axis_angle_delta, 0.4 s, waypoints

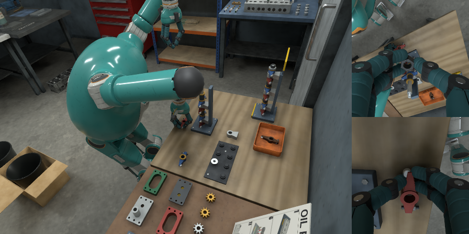R 311 -84 17, 0 0 -100, -97 24 0, 6, tips 0 -13 144, 12 9 145, -12 12 146. L 295 57 371, -2 0 -100, 76 65 -1, 7, tips 0 12 145, 12 -12 146, -12 -13 147. Base. Camera 431 -844 780, -14 72 -68, 99 9 -10

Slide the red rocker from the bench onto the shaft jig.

right position: 0.0 0.0 4.0; rotation: 0.06 -0.12 -0.99 0.6; gripper: 0.0; thumb: 0.0 2.5 -1.3; index: 0.0 -1.8 -0.9; middle: 0.0 -2.1 -1.0
left position: 0.0 0.0 0.0; rotation: 0.07 -0.13 -0.99 0.2; gripper: 0.0; thumb: 0.0 -0.5 -0.2; index: 0.0 0.3 -0.1; middle: 0.0 0.6 -0.2
base: 0.0 0.0 0.0
